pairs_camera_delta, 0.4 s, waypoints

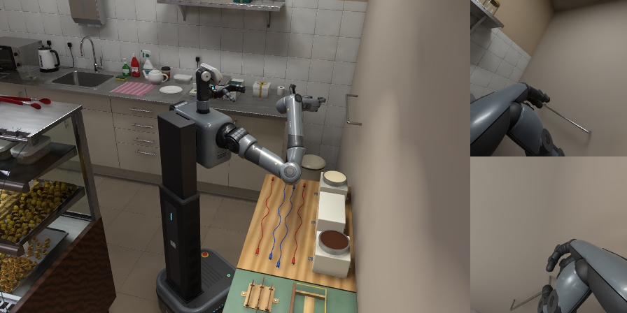R 407 -296 1890, 36 -37 85, 91 32 -25, 12, tips 17 26 107, 26 66 109, 6 44 75, -13 40 67. L 20 -390 2326, 85 45 -28, -53 72 -44, 96, tips 17 13 122, 29 -106 123, 6 -107 125, -18 -107 121. Base. Camera 1254, 3 -87 -49

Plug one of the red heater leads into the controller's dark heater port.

R: position x=-49 y=+28 z=+137 rotation rx=-7.6 ry=-15.9 rz=+2.0 grip=+1 thumb thumb_x=+0 thumb_y=+0 thumb_z=+0 index index_x=+0 index_y=+0 index_z=+0 middle middle_x=+0 middle_y=+0 middle_z=+0 ring ring_x=+0 ring_y=+0 ring_z=+0 | L: position x=+0 y=+0 z=+0 | base forward=+0 left=+0 turn_left=+0.0
